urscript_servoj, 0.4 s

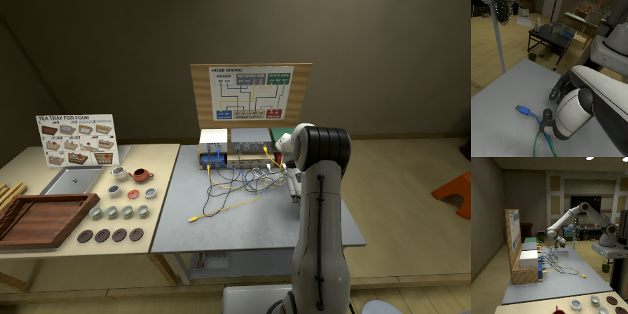R joints 9 45 87 -54 100 151, 540 -210 47, 3 -31 -95, -99 -10 0, 13, tips 24 42 155, 25 91 156, 9 62 105, -14 57 94, -30 55 84. Torso joints 520. Base. Head -2 42. Camera 26 153 794, 74 -3 -67, -3 -100 0
servoj([0.1610, 0.7814, 1.5194, -0.9434, 1.7414, 2.6271])
rq_move(230)
set_thumb([0.024, 0.042, 0.155])
set_index([0.025, 0.091, 0.156])
set_middle([0.009, 0.062, 0.105])
set_ring([-0.014, 0.057, 0.094])
set_little([-0.030, 0.055, 0.084])
set_torso([0.520])
set_base([0.000, 0.000, 0.0000])
set_head([-0.0344, 0.7320])

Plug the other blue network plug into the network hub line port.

servoj([0.2479, 0.8892, 1.3458, -0.9126, 1.8309, 2.5045])
rq_move(235)
set_thumb([0.024, 0.044, 0.154])
set_index([0.025, 0.090, 0.156])
set_middle([0.009, 0.062, 0.104])
set_ring([-0.014, 0.057, 0.092])
set_little([-0.030, 0.055, 0.083])
set_base([0.000, 0.000, -0.0001])
